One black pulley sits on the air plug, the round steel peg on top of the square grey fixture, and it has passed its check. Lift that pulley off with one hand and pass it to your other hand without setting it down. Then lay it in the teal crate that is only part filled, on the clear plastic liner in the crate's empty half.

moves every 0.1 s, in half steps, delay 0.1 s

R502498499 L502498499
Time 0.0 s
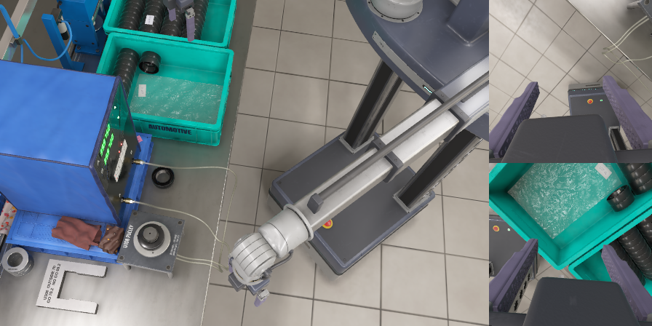C563 R470771487500600500439500579080e495708487 L517771308500600500439500579080e536708323

R499498494497498502500 L498498501
R496498484493496504500 L496498505500502500500
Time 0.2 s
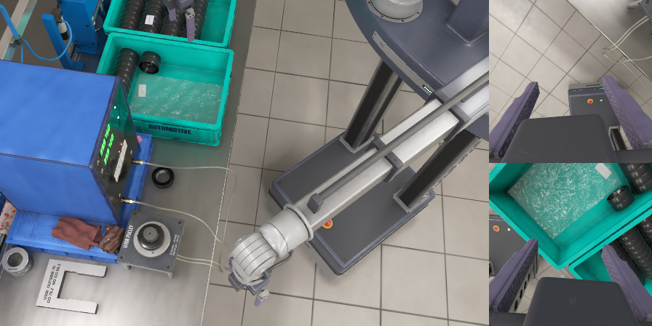C563 R470771486500600499438500579080e495708487 L516771308500600500439500579080e536708323

R488496466486494508500 L487498510500506500500
R481494446478490510500 L480498513500508500500
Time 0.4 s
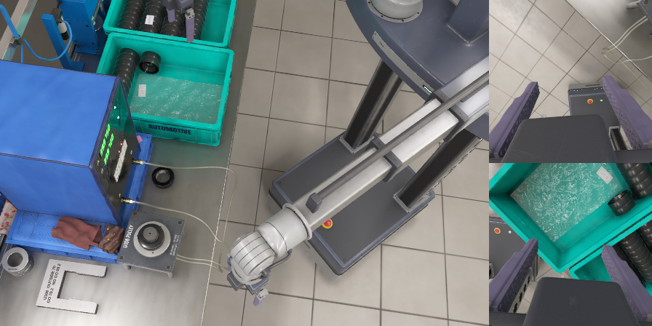C563 R469770483498600495437502577080e495708487 L515771309500600500440500580080e535708324

R475488431471486514500 L470498519501512502500
R473484423468484516500 L462498526499516503500
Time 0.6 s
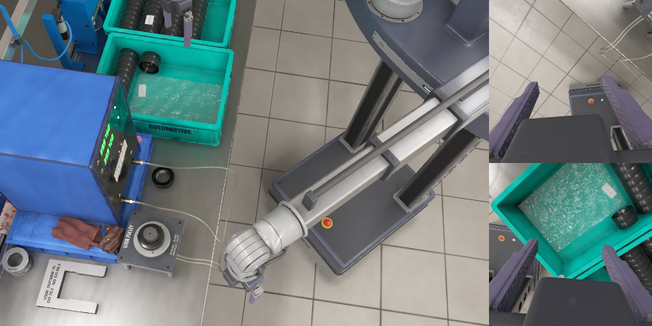C563 R467770479495599489434505575080e495708487 L513771310500600500442500581080e534708324

R476478420464482518500 L454498533499518503500
R478472420464482518500 L451498535498520501500
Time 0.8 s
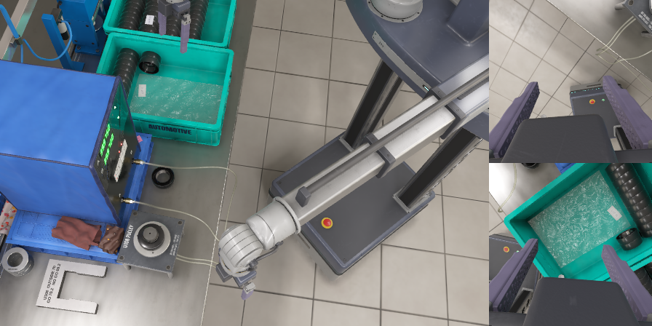C563 R463768469490596474428511569080e495708486 L508771313499600500448500585080e529708328

R484468422464482518500 L446498535500520500500
R485462424466484517500 L447498537501520502500
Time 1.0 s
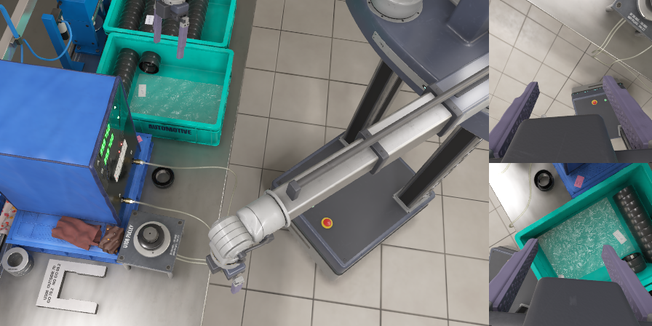C563 R461765461486591462424514563080e495708486 L503771317499600499454500589080e524708331

R487458424466484517500 L449498536501520502500
R491452427465484515500 L449498536499520503500
